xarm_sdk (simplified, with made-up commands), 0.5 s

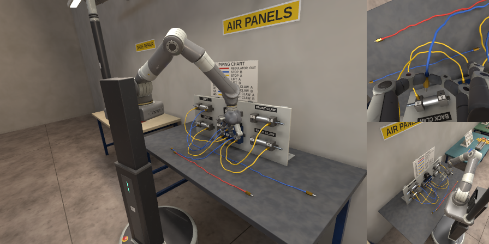R 302 -495 217, 7 -2 -100, 57 82 2, 5, tips 0 -17 159, 30 101 174, 0 11 161, -30 100 174. Base. Camera -700 -995 701, 71 63 -31, 64 -77 -10
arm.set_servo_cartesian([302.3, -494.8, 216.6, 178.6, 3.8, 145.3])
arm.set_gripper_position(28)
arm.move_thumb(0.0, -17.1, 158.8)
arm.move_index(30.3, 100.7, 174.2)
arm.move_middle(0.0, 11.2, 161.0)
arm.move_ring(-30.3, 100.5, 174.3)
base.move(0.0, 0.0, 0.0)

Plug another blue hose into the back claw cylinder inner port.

arm.set_servo_cartesian([421.3, -516.5, 175.6, 180.2, 5.6, 168.0])
arm.set_gripper_position(0)
arm.move_thumb(0.0, 1.3, 146.5)
arm.move_index(30.3, 100.4, 174.4)
arm.move_middle(0.0, -17.1, 139.8)
arm.move_ring(-30.3, 100.2, 174.5)
